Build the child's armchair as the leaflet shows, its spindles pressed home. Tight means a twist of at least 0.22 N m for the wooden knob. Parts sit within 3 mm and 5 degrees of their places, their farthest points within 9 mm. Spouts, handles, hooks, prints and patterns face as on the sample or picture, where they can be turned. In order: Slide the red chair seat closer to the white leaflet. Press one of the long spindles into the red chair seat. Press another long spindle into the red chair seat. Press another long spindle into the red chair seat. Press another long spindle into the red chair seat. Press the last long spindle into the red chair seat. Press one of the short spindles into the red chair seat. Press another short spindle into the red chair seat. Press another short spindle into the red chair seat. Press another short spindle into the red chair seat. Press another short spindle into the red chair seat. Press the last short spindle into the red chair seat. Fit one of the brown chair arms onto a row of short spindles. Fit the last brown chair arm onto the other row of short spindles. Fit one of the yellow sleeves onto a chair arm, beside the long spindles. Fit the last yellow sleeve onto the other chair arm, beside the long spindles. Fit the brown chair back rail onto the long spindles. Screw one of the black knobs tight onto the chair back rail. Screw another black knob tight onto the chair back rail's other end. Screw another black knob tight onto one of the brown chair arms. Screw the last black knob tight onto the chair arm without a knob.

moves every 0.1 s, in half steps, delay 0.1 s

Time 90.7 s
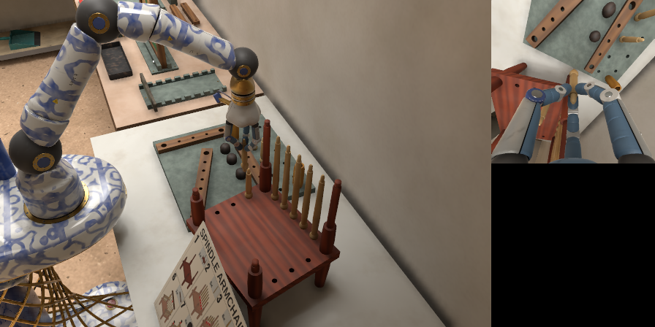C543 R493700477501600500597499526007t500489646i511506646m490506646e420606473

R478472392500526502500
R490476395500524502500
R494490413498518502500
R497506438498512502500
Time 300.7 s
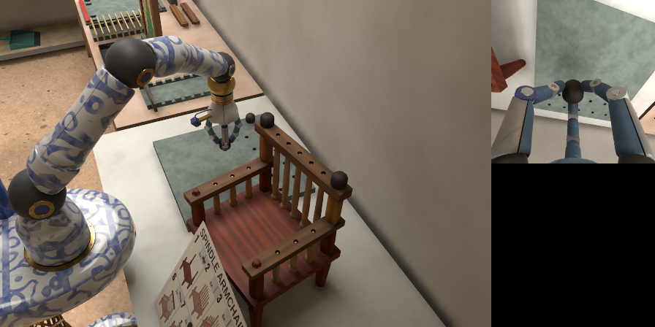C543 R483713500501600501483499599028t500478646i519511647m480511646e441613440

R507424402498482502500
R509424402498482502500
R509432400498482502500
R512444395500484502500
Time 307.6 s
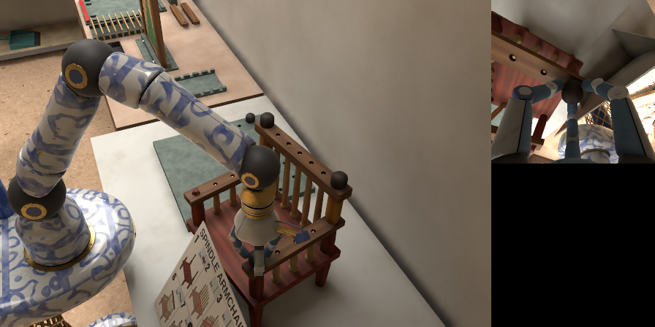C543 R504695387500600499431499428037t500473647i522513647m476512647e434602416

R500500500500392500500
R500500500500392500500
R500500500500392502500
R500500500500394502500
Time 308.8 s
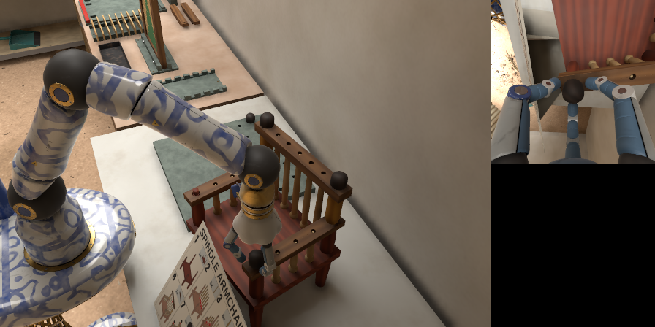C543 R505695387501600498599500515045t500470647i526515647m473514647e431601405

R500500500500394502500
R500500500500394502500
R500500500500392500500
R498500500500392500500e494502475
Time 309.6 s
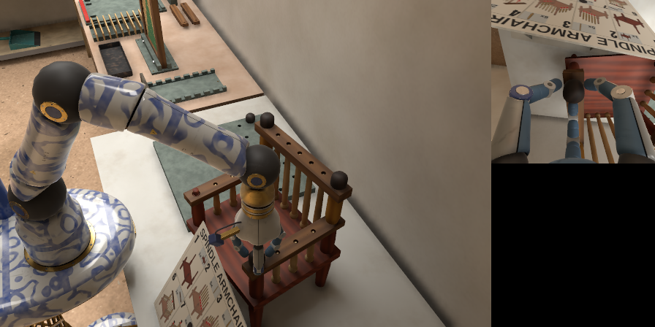C543 R504695387501600498476502597035t500473646i522513645m478512646e430602396

R500500500502394500500t500500501i500500501m500500501
R500500500502394500500t500502501i503501501m498501501
R500500500500400500500t500504500
R500500500500438500500t500505500
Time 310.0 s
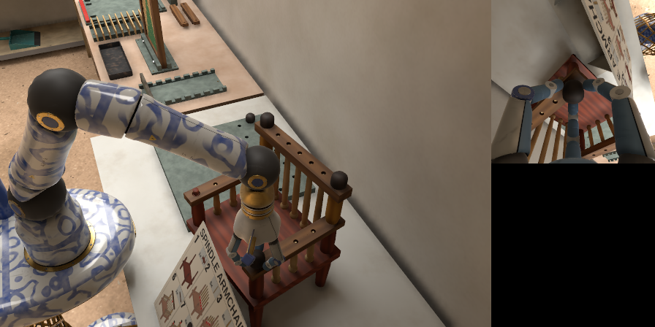C543 R504695387501600499414501550035t500476646i523513646m477513647e429602392

Rt500504500
R500500500500498500500t500501499i497499499m503499499
Rt500504498i493496498m507496498
Rt500507497i489494496m511494496
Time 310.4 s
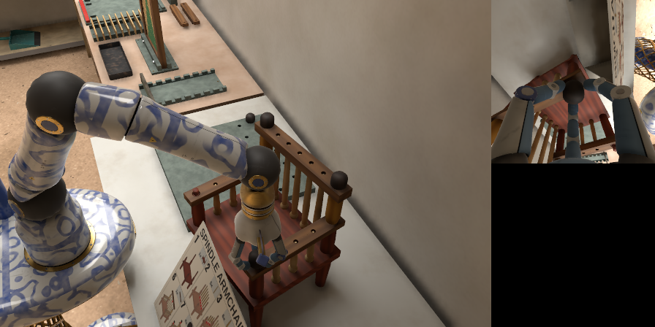C543 R505695387501600499409501542031t500477646i521512646m479512646e429602392

R498498500500532500500i492495497m509495497
R498498500500578500500t500505498i495497498m506496497
R500500500500602500500
R500498500500606500500t500506498i494497498m507495497
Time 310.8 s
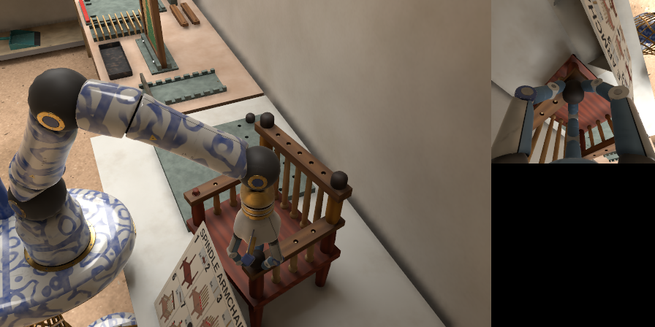C543 R504695387500600499448501586029t500478646i520511645m480512646e430602394

R500498500498608500500t500507497i492496497m508495496
R500500500498608498500t500508497i491496496m509494496
R500500500500606498500i490495496m509493496
R500498500500606500500i490496496
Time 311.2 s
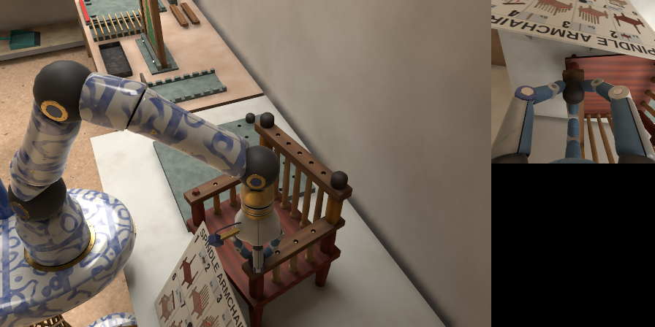C543 R504695387501600498518501598029t500478646i520511645m480512646e430601399

R500498500500608500500
R500500500500608498500
R500500500500608498500
R500498500500608498500
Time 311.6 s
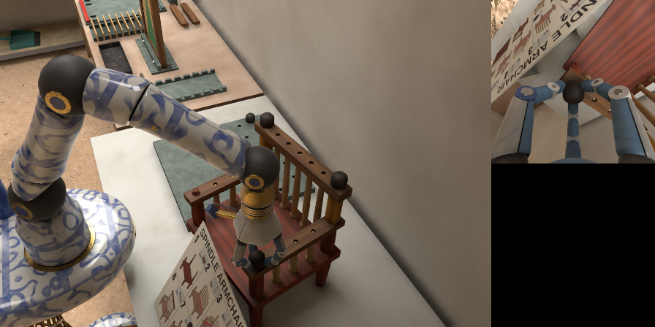C543 R504695387501600499585500553029t500478646i520511645m480511646e431601403

R500498500500606500500
R500500498500606500500
R502500498500608498500
R500498498498608498500
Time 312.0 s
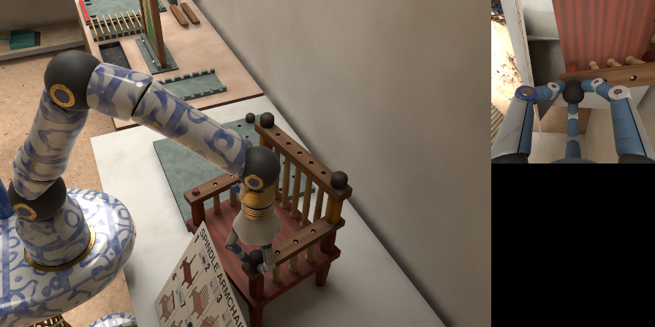C543 R504695387501600499597499474029t500478646i520511645m480511646e432601406

R500500498500608498500
R500500498500606498500
R500498498500606500500
R500500498500608500500e503502510
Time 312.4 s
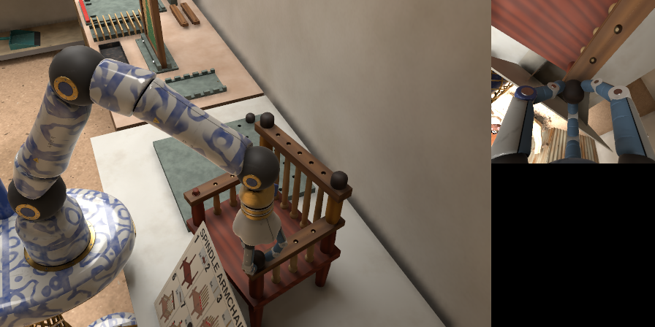C543 R504695387500600499547499412029t500478646i520511645m480511646e433602410

R500500498498608498500
R500498498498608498500
R500500498500606498500
R500500498500606498500
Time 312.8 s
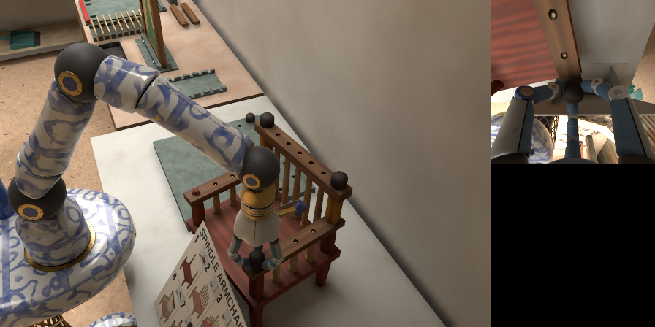C543 R504696387501600499466499406029t500478646i519511645m480511646e434602413

R500498498500608500500
R500498498500608500500i493496497m508494496
R500500498498606498500t500504499i497498499m504497499
R500500500498604498500t500499500i501500500m501500500
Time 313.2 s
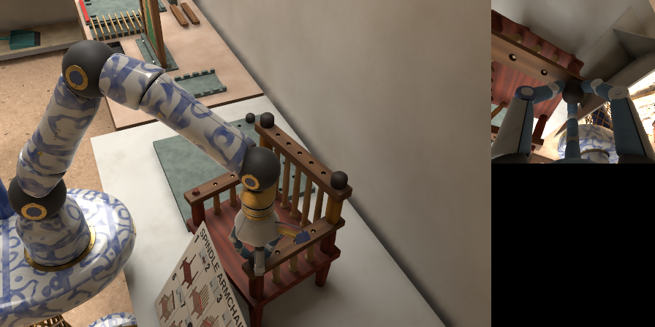C543 R504696387501600499408500461029t500478646i519511645m479511646e435603418

R500498500500542500500t500499500m500501500
R500500498500454502500t500498500i501501500m499501500
R500500498500406502500t500498500i501501500m498501500
R500500500500392500500t500496500i503502500m497501500
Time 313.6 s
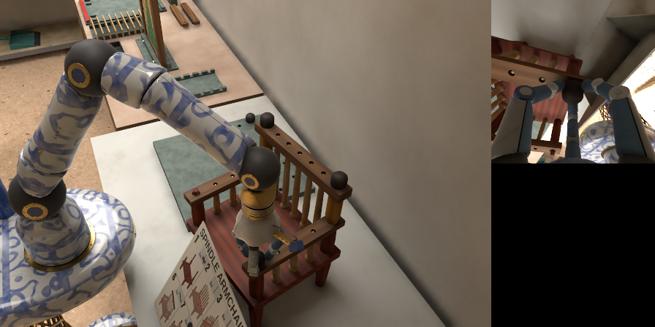C543 R505695387501600499421500439035t500475646i521512646m477512647e435603417

R498500502500392500500t500495500i504502500m496503499
R498500500500392502500i504502501m497502500
R500498500500392502500i503502501m498502500
R500498500500392502500t500499500
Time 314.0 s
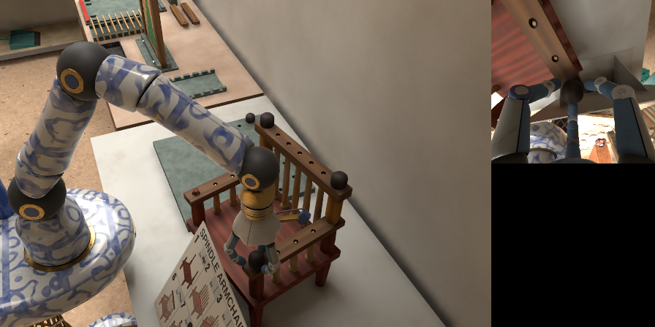C543 R504695387501600498482498402043t500470647i525514646m474514646e433602413

R500500500500394502500
R500500500500394502500
R500500500502392502500
R498500500502392502500
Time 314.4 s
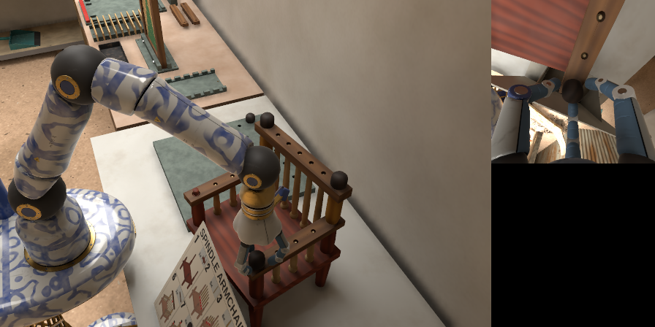C543 R504695387500600498568499427044t500470647i526515647m474515646e433601409

R500500500500394500500
R500500500500394500500
R500500500500392502500
R500500500500392502500
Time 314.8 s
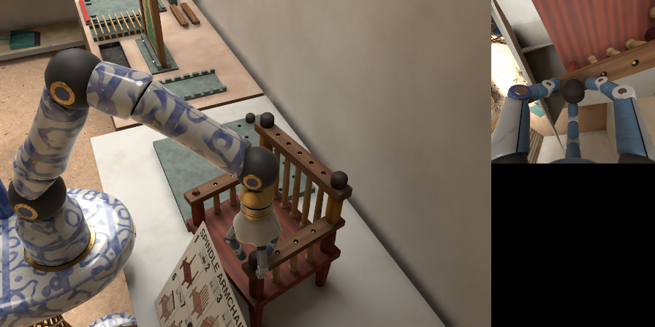C543 R504696387501600498599499490044t500470647i526515647m474515646e432601406

R500498500500392502500
R500498502500394502500
R500500500500394502500
R500500500502392502500
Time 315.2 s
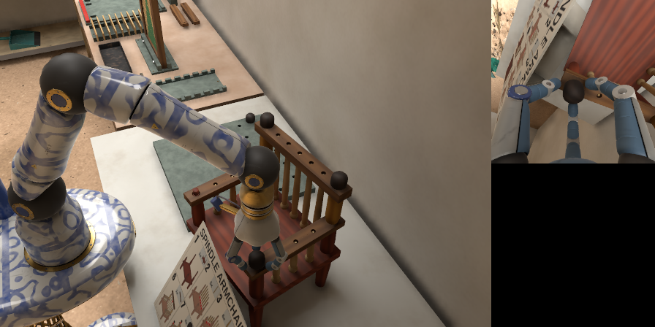C543 R504696387501600498575501566044t500470647i526515647m474515646e431601402

R500500500502392500500
R498500500500394500500t500501500i499499500
R498500500500392500500t500502500i498499500m502499500
R500498500500392502500t500505499i493496498m506497498
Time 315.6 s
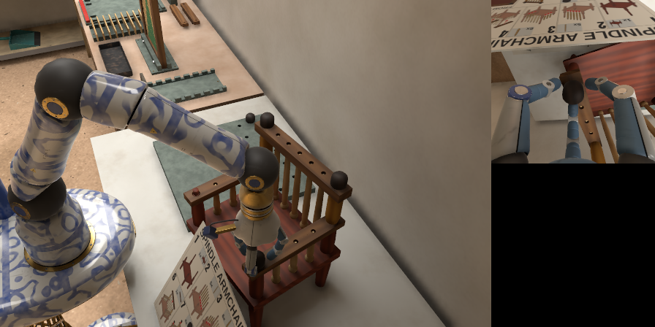C543 R504696387501600499501501600043t500471646i525514647m474515646e430601398

R500500500500394502500t500502500i499499500m502499500e498502476
R500500500500394500500t500503499i497498499m503498499
R500500498500392500500t500499501i501501501m498501501
R500498500500394500500t500504501i497499501m502499501
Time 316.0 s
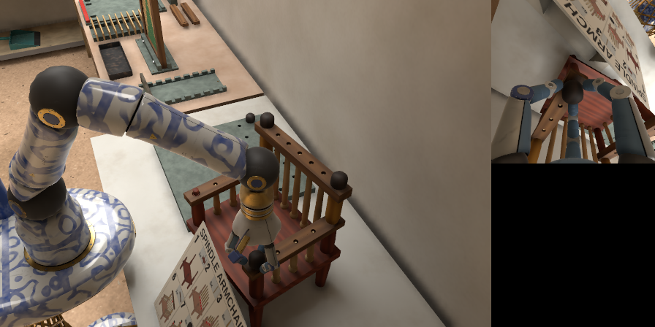C543 R504696387501600498420501561036t500473646i522513646m477513646e429602393

R500498502500426500500i497498501m502499501
R498500500500470500500t500505500i496498500m503498500
Rt500501499i495497499m504498500
Rt500503499i498499499m502499500
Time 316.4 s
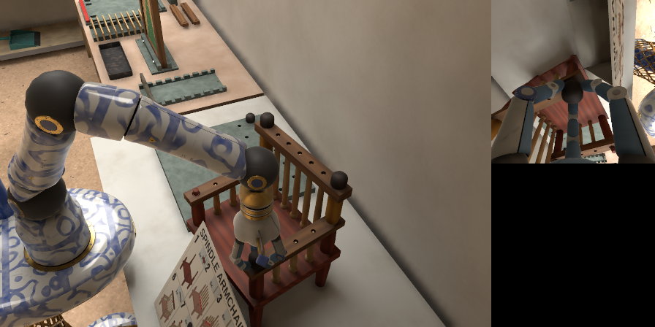C543 R504695387501600498409501540031t500475647i519511647m479512647e429602392

Rt500507497i494496497m506497497
R500500500500532500500t500510497i491495496m509495496
R500500500500578500500
R500500502500602500500t500509497m508494496
R500500502500608500500t500509496i490495495m509492495
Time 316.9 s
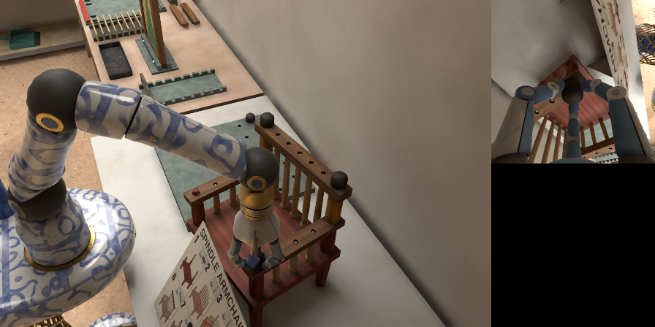C543 R504696387501600499431502572029t500477647i519510646m480513646e430602394

R500500500500608498500t500510496i488494495m510492495
R500500500500608498500t500511495i487494494m511491494
R500500500500608500500t500511496
R500500500500606500500
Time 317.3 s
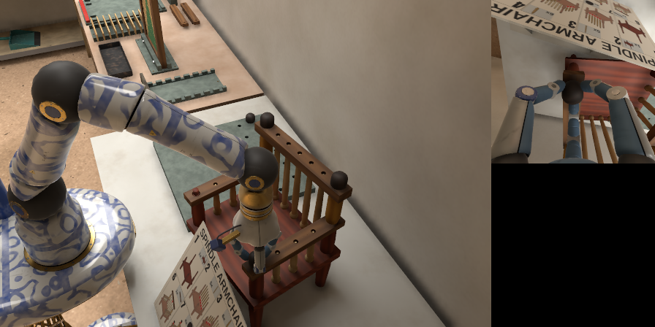C543 R504696387501600499507501600029t500478646i518511646m480513646e430601399

R500500500500606498500t500510496
R500500498500608498500
R500500498500608500500
R500500498500608500500
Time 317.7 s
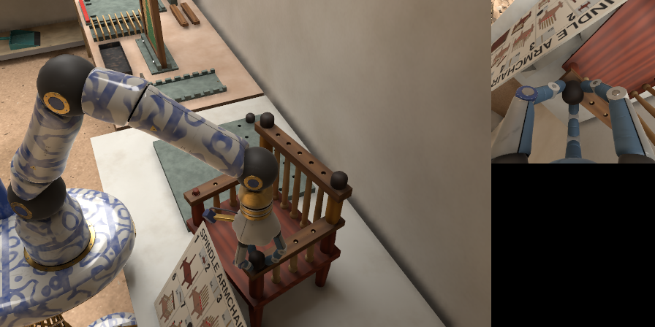C543 R504696387501600499578500563029t500478646i518511646m480513646e431601403

R500500498500608500500
R500500496500608498500
R498500496500608498500m511490494
R498500498498608500500
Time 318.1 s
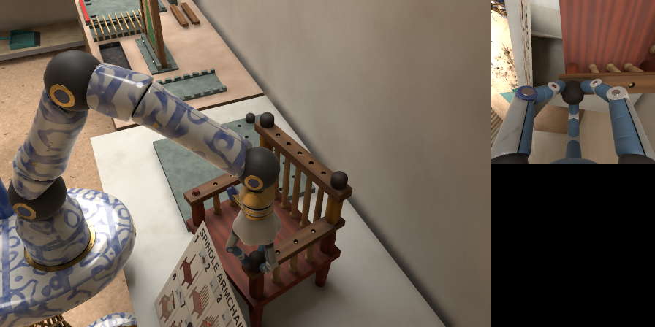C543 R504696387501600499599499485029t500478646i519511646m480513646e432601406

R498500498498608500500
R498500496500608498500
R496500496500606498500e501502508
R496500498500606500500
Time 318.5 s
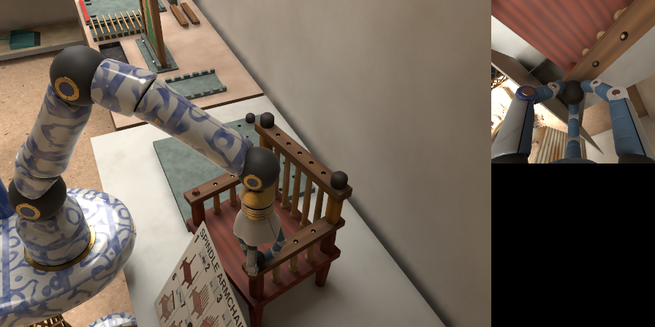C543 R505696387501600499556498417029t500478646i519511646m480513646e433601410

R496500498500608500500m510489494
R496500498498608500500
R496500498498608500500
R496500500500608498500
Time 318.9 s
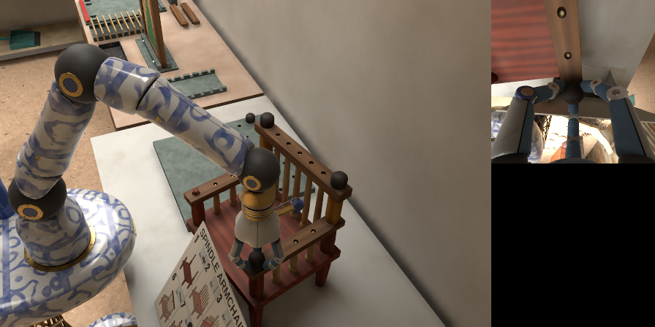C543 R505696387501600499477499403029t500477647i519511646m480512646e434602413

R496500500500608498500
R496500500500608500500t500510496i489495495m509491495
R498500500500608500500t500505498i495498498m504496498
R498500502500604500500t500500499i501500500m500501500
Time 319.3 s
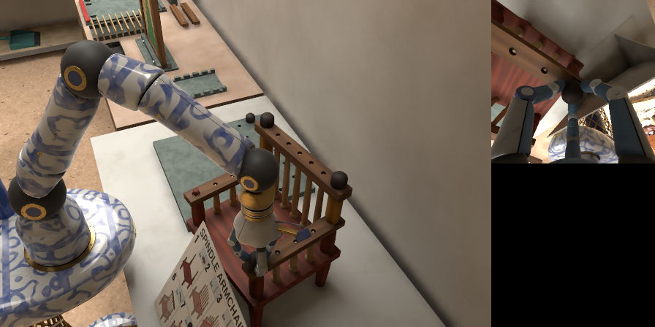C543 R504696387501600499412500452029t500477647i518511646m480511646e435603418

R498498502498542500500t500499500i501501500m499501500
R498500502498456502500t500499500i501501500
R498500500500408502500t500498500i501501500m498500500
R500500500500396502500t500496500i503502500m496502500
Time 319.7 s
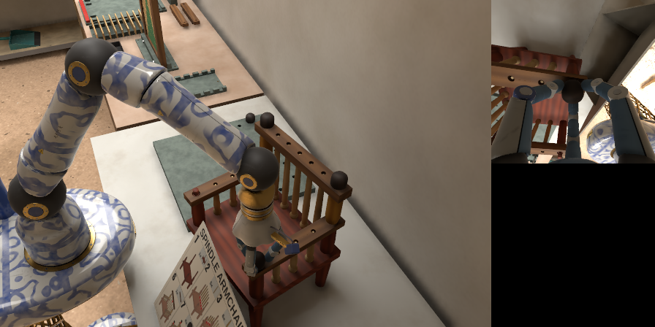C543 R504696387501600498409500458033t500475647i521512647m479513646e435603417

R500500500500396502500t500494500i506503500m496502500
R500500500500396502500t500496500i505503500
R500498500502396502500
R500498500502396502500
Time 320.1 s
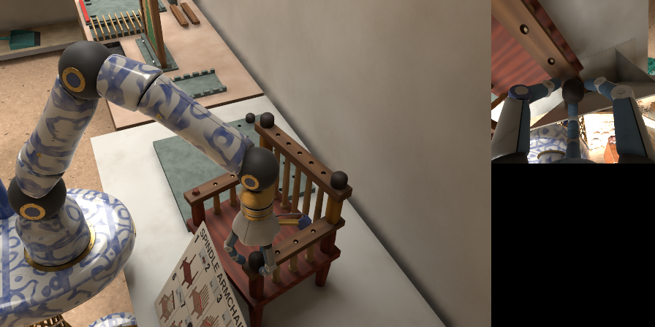C543 R504696387500600498468498405043t500469647i526515647m475515646e434602413

R502500500500396500500m499501501
R502500500500396500500
R500500500500396502500
R500500500500396502500
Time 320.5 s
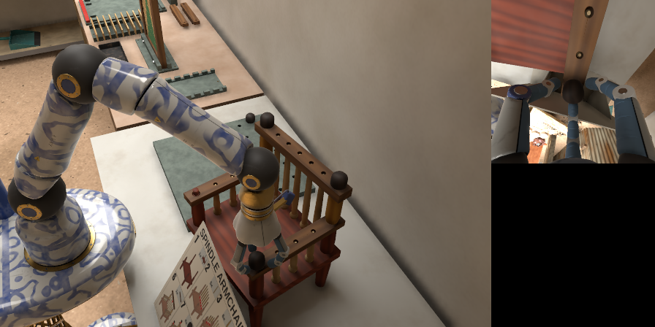C543 R504696387501600498546498411045t500469647i526515647m474515647e433601410

R500500500502396502500
R498500500502396502500
R500500500500396502500
R500498500500396500500t500502500i499499500m502499500
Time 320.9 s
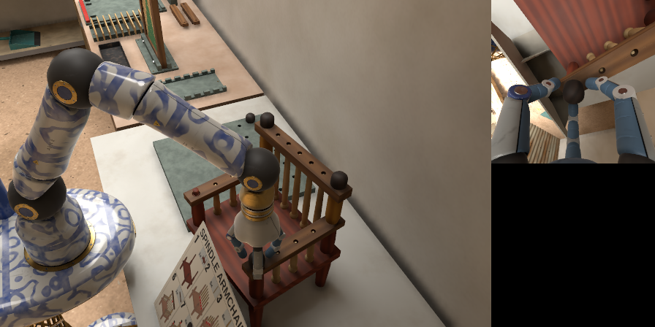C543 R504696387500600499596499471045t500469647i526515647m474516647e432601406

R500498500500398500500t500503499i497498499m504498499
R500500500500398502500t500501500i499500500m501499500
R500500500500396502500t500502500i498499500m503498499
R500500500500396502500t500505499i494497498m507496498
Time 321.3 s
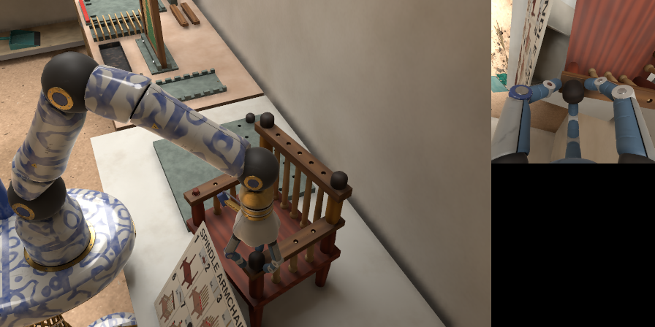C543 R504696387501600498582500557041t500471647i525514646m476514647e431601402

R500500500500396500500t500503500i498499500m503498500
R500500500500398500500t500504501i497498501m503498501
R500498500500428502500t500503501i498499501m498501501
R500500502500470502500t500505500i496498500
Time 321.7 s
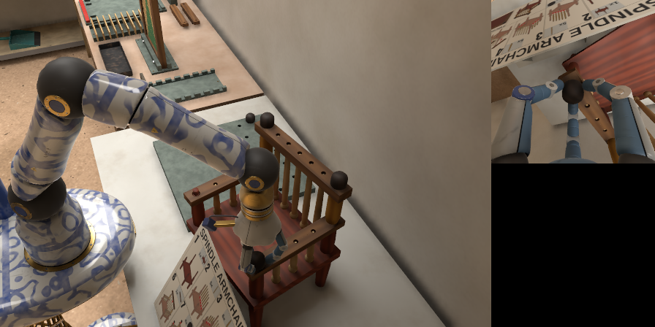C543 R504696387501600498530501595033t500476647i522512647m479512647e431601399

R500500500500494500500t500501500i495497500
Rt500503499i498499499m504498499
R500500500500502500500t500507497i494496497m509495497
R502500500500532500500t500509496i492495495m511494495
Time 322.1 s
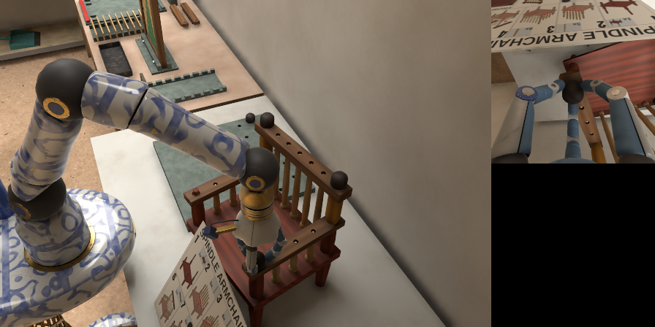C543 R504696387501600498523502597031t500477647i520512647m479512647e431601399

R500500500500572498500t500509496i491494495
R500500502500594498500t500510496i488493494m511493495e501498508
R500498500500600500500t500512495i486493493m512491494
R500500500500602500500t500513494i484492492m514490493
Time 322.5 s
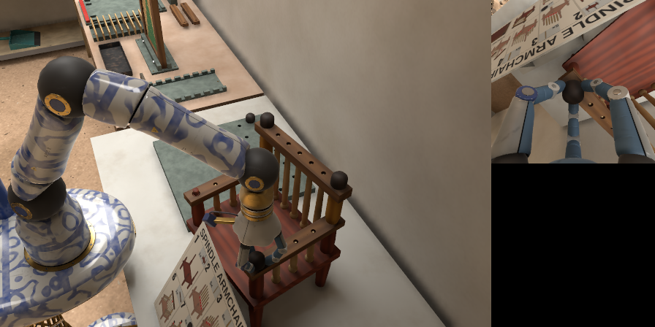C543 R504696387500600498577501564028t500478646i520511646m481512646e431601401

R500500500500602498500t500515494i482490491m516489492
R500498500500600498500t500516493i482490491m517489491
R500498500500600498500
R500498500500600498500
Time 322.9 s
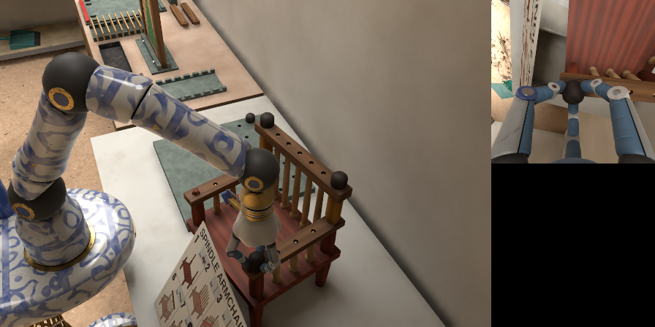C543 R504697387501600498600499501028t500479646i519511646m481512646e432601405

R500498500500602498500m517488491
R500498500500602500500
R500498500500600500500
R500500500500600498500
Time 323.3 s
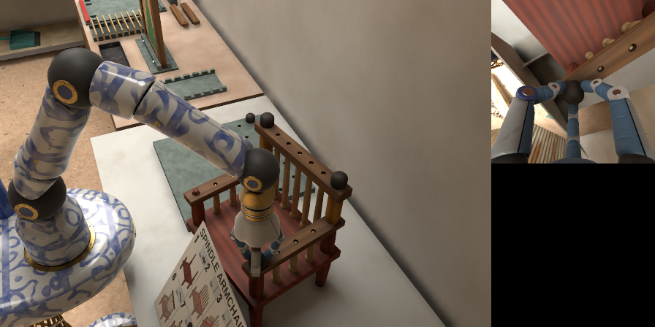C543 R504697387500600499572499430028t500479646i519511646m481512646e433602409

R500498500498600498500
R500498500498578498500t500514494m516488491
R500498500500550498500m514487492
R500498500500536500500t500515493i479493490m514483490
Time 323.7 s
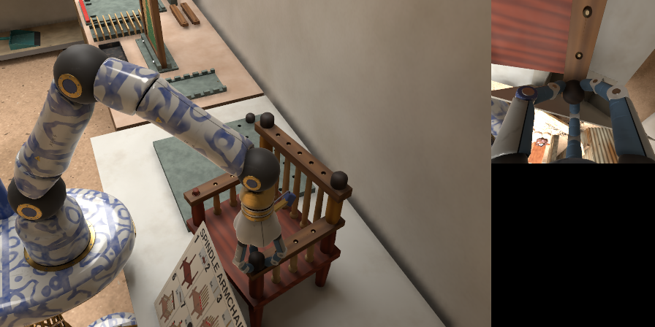C543 R504697387501600498515498401028t500479646i521507646m483515646e433602412

R500498500500530500500i479496490
R498498500500524500500i478498490m513481490
R498498500500516500500i477499490m513481490
R500498498500512500500
